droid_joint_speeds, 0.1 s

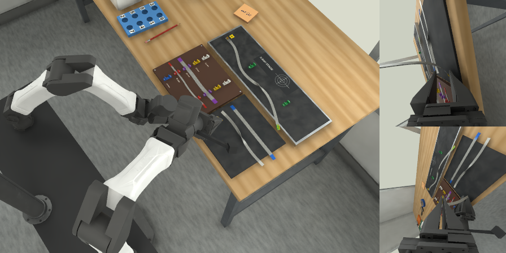R joints 22 5 114 10 93 -88, 521 -171 1010, 75 24 -62, -58 -21 -79, 2. L joints 40 49 100 -29 105 98, 535 -92 831, 80 -34 -49, -45 19 -87, 30. Camera 155 -490 1919, 28 35 -89, 78 -63 0

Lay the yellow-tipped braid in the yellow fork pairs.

[0.00, 0.00, 0.00, 0.00, 0.00, 0.00, 0.99, 0.00, 0.05, -0.01, -0.05, 0.00, 0.00, 0.66]
